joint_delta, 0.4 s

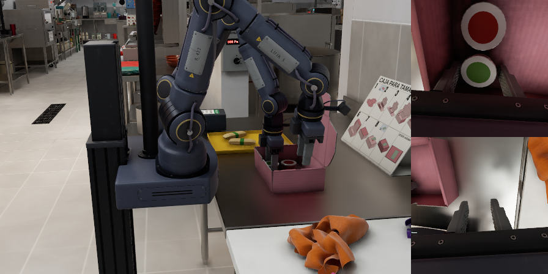R joints -13 15 -32 112 4 54 -21, 383 -274 962, 0 26 -97, 1 -97 -26, 35. L joints -42 52 -17 112 -19 33 48, 374 38 823, 0 12 -99, 1 -99 -12, 61. Torso joints 513. Base. Camera -1 -1405 1366, 10 95 -28, 99 -11 -2

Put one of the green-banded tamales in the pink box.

L466397509484515626489500 B500500500
